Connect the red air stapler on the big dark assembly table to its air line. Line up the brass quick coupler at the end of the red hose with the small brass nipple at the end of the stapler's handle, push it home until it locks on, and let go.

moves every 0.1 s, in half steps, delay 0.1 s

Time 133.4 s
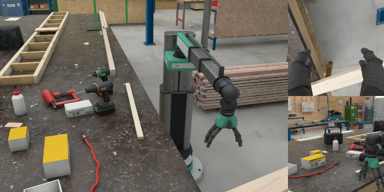C525 R589680510500600500600500503126t518426647i518574647m482574647r482426647e587618535

hold
R488500504499500502500
R470500510500500506500
R448500518500500511500
R426498524500498517500
R409496528499498519500
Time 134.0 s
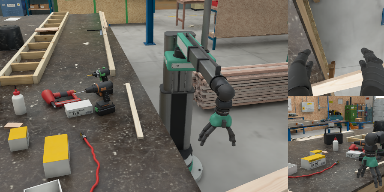C525 R580680513494600500600506504126t518426647i518574647m482574647r482426647e584618537

R397494532500500522500
R392492534499500523500
R392490534499498525500
R393488535499498525500
R392486534499498523500
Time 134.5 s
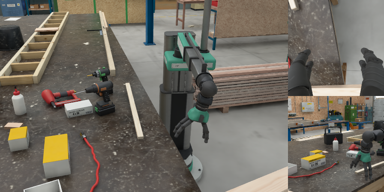C525 R550677522473596499596527505126t518426647i518574647m482574647r482426647e569618547

R392484533499498523500
R394480533499500523500
R396480534499500523500
R393478535497498523500
R392476534497498525500
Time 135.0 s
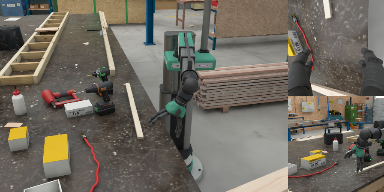C525 R520672531453588497588547506126t518426647i518574647m482574647r482426647e553618557

R394474533499500525500
R394472533499500523500
R396470534497498523500
R396468534497498523500
R396468534499500523500
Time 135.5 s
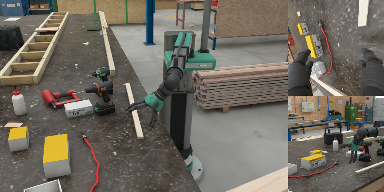C525 R489665541435575495575566506126t518426647i518574647m482574647r482426647e537618567

R395468531499500523500
R397466532497498523500
R404466531497498523500
R416470527499500519500
R432474520499500514500
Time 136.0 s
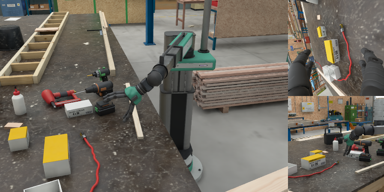C525 R460655550421560493560580505126t518426647i518574647m482574647r482426647e519618577

R448480516499500513500
R464486514499500508500
R477490508500500506500
R488494504
hold
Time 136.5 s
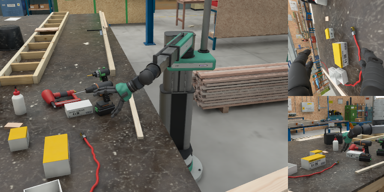C525 R449651553416553493553585505126t518426647i518574647m482574647r482426647e510618581

hold
R497500501t500501500i500499500m500499500r500501500
R481504505499502497500t500503501i500496502m500496502r500504502
R459510512500506494500t500509503i500486504m500486504r500514504
R432518518500510489500t500505501i500493502m500493502r500507502
R414522522501514487500t500514503i500478504m500478504r500522504
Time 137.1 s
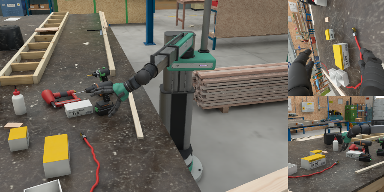C525 R444652555417555495555584504123t518430648i518569648m482569648r482431648e505618581

R396526528500518485500t500499498i500503497m500503497r500497497
R387528530500518483500t500502500i500497500m500497500r500503500
R382528531500518483500t500513501i500481500m500481500r500519500
R382526531498520482500t500502498i500503497m500503497r500497497
R382526533496520483500t500499497i500507496m500507496r500493496
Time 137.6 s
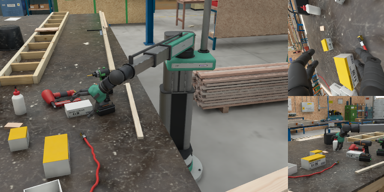C525 R412660564427568508568573492090t518444650i518550651m482550651r482450651e467618579

R383524535496518483500t500502498i500503498m500503498r500497498
R386524538496518483500t500520500i500476500m500476500r500524500
R386524543497520481500t500504500i500498499m500498499r500502499
R395524559496520483500t500499499i500503499m500503499r500497499
R406522574494520483500t500495499i500508498m500508498r500492498
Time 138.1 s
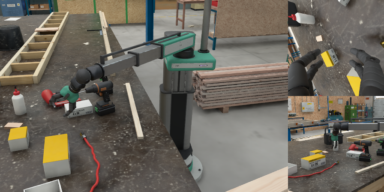C525 R383667574441579517576562478075t518453648i518544648m482544648r482456649e436618582

R421520591494520483500
R432518602493520484500t500503500i500498499m500498499r500502499
R444518609493520484500t500505500i500496500m500496500r500504500
R451516612491520484500t500514500i500483500m500483500r500517500
R461516616491520486500t500501500i500496500m500496500r500504500
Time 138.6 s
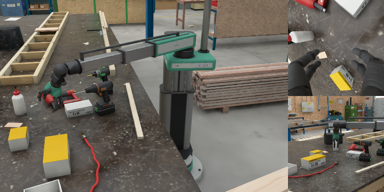C525 R361673603460589522578545457082t518452647i518550647m482550647r482450647e403618608

R472514620491520486500t500510499i500482498m500482498r500518498
R484514623491520486500t500495500i500503500m500503500r500497500
R490512623491518486500t500499500i500496500m500496500r500504500
R496510623489518485500t500498500i500507500m500507500r500493500
R501510623488520487500t500503500i500502500m500502500r500498500
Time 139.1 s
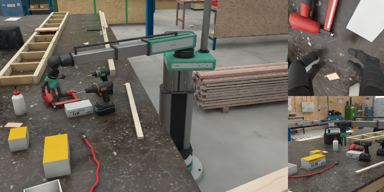C525 R356677633476595519575531441068t518456647i518540647m482540647r482460647e392618634

R500508625488520487500
R500506625488520487500t500503500i500499500m500499500r500501500
R500506625488520487500t500505500i500492500m500492500r500508500
R501506621487518489500t500502500i500498500m500498500r500502500
R501504610488516491500t500508499i500488499m500488499r500512499
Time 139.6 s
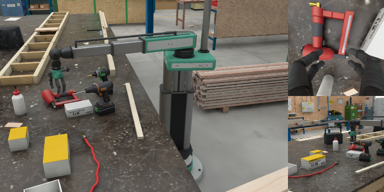C525 R356679668491599510565513425064t518460647i518540646m482540646r482460646e385618670

R500502597490514492500t500501500i500501500m500501500r500499500
R500500575492512493500t500499500
R499500556495508496500
R500500537497506497500
R500500522
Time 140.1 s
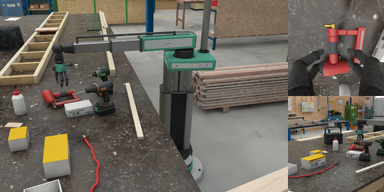C525 R357680692499600501555501417059t518462647i518537646m482537646r482463646e382618697

R498500510498502499500
hold
hold
hold
R500504500
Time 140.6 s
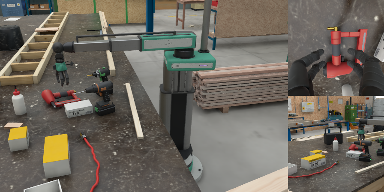C525 R356680695500600500553500416060t518462647i518538646m482538646r482462646e381618700

R500514500e501514498
R500530500e501530498
R500546500e501540498
R500556500e501544498
R500556500e501544498
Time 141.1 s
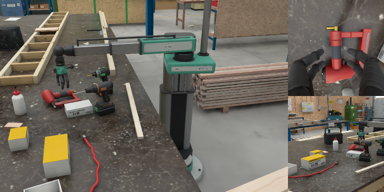C525 R357687695500600500554500416060t518462647i518538646m482538646r482462646e381624700

R500556500e501542498
R500554500e501542498
R500552500e501542498
R500544500e501542498
R500528500e501528498
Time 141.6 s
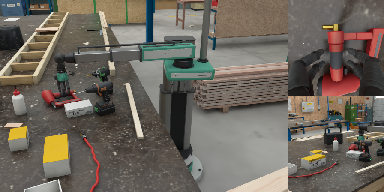C525 R357700695500600500554500416060t518462647i518538646m482538646r482462646e381637700

hold
hold
R504498501t500504500i500496500m500496500r500504500
R505500504t500512500i500488500m500488500r500512500
R506500507t500512500i500488500m500488500r500512500
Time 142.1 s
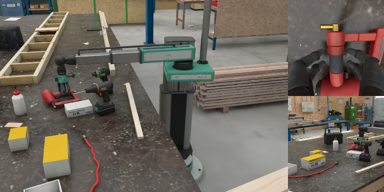C525 R357702695500600500554500416057t518464647i518536647m482536647r482464647e381640700

R505500504t500512500i500488500m500488500r500512500
R504500501t500504499i500494499m500494499r500506499
Rt500513495i500479493m500480493r500520493
Rt500525489i500464483m500464483r500535483
R499500502t500532484i500455474m500455474r500544474
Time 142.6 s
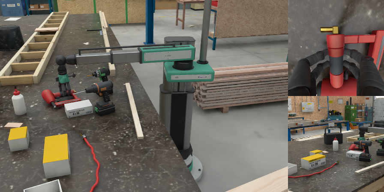C525 R358702696500600500554500416032t518477646i518524646m482524646r482476646e383640701

Rm500456475r500543476
Rt500530485i500457475r500542476
R497500497500496500500
R492500493500490500500
R486500486500484500500
R481500482500478500500
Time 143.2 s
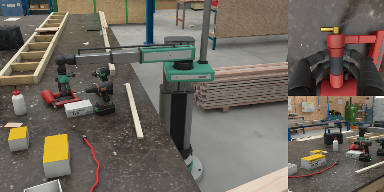C525 R357702696500600500558500418030t519478645i518524646m482523646r482477645e382640700

R479500477498474499500
R478500474498470499500
R476500473500468500500
R474500473500468500500
R478500474498470499500
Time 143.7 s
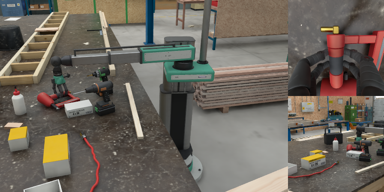C525 R351702690500600501576501435030t519478645i518524646m482523645r482477645e376640695

R482500476498474499500
R487500480500480500500
R491500484500484500500
hold
Rt500523490i500465484m500466484r500534484
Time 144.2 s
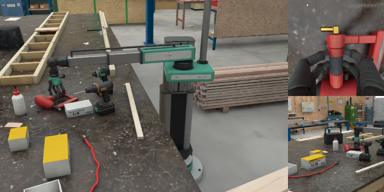C525 R346702686500600501587500450030t519478645i518524646m482523646r482477645e371640691

Rt500508497i500487496m500487496r500512496
Rt500499500i500501500m500501500r500499500
Rt500498500i500502500m500502500r500498500
Rt500498500i500503500m500503500r500498500
Rt500497500i500503500m500503500r500497500
Rt500490500i500509500m500509500r500491500
Rt500491501r500491501
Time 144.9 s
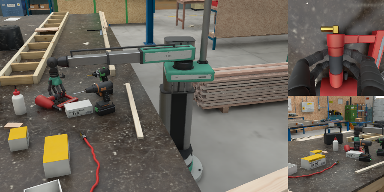C525 R347702685500600500587500451038t519474645i518527646m482527646r482473646e371640691

Rm500507501
hold
Rr500499500
Ri500501501
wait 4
R500496500
R500484500e499484502
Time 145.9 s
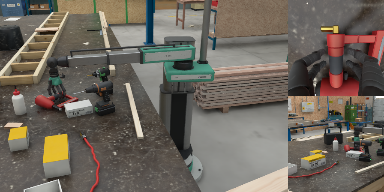C525 R347702685500600500587500451055t519465646i518536647m482536647r482464647e371640691

R500468500e499468502
R500454500e499460502
R500446500e499456502
R500444500e499456502
R500444500e499458502
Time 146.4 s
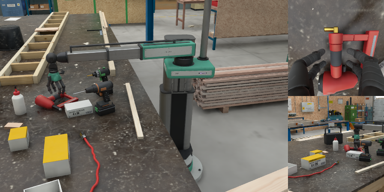C525 R347692685500600500587500451055t519465646i518536647m482536647r482464647e371629691

R500444500e499458502
R500448500e500458500
R500456500e500458500
R500474500e500474500
hold
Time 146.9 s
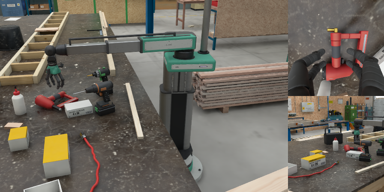C525 R347681685500600500587500451055t519465646i518536647m482536647r482464647e371619691

hold
R502502479499496502500
R505500455501492503500t500501500i500498500m500498500r500502500
R508500430503488503500i500499500m500499500r500501500
R511500412502484505500i500499500m500499500
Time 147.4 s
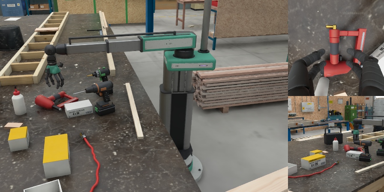C525 R347680680499600501588501453055t519465646i518536647m482535647r482464647e372618686

R513500397502482505500i500499500r500501500
R513500387502480505500m500499500
R512500382502478507500t500505500i500493499m500492499r500507499
R515500381502478507500t500502500i500498500m500498500r500502500
R516498384502478507500t500506499i500491498m500491498r500509498
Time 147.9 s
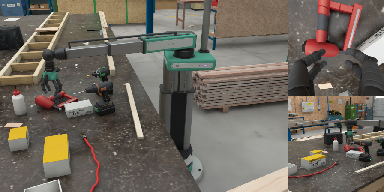C525 R350680652493600502595507470051t519466646i518533647m482533647r482467646e377618659

R514498383500478506500t500499500i500501500m500502500r500499500
R516498384500480506500t500499500
R521500383500480506500t500499501i500503501m500503501r500497501
R529498384500478506500
R537498390500478506500i500499500m500499500
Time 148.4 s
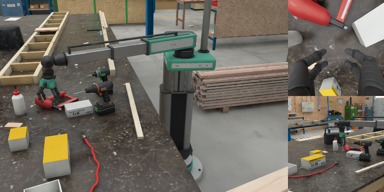C525 R355679619487599501599513490047t519468646i518531646m482531646r482469646e385618630

R547498394499478508500i500499500
R555498395499478508500t500501500m500499500r500501500
R561496400500478506500i500499500
R566496406500478506500
R579498415497478507500t500501500i500499500m500499500r500501500
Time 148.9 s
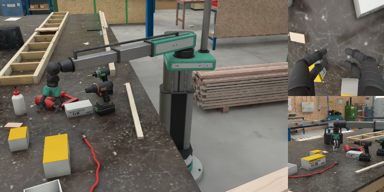C525 R370678586479598498597521514045t519470647i518530647m482530647r482469646e404618601

R591498429497478507500
R601496446497478507500
R607496459498478506500r500501500
R602496472498480506500
R588496479498484506500
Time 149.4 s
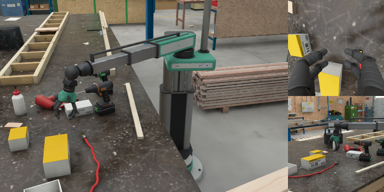C525 R394678570474596492591527532043t519470647i518530647m482530647r482470646e428618593

R568498486497488503500
R551498490497490501500
R533498494500494500500
R521498495500496500500
R510500497
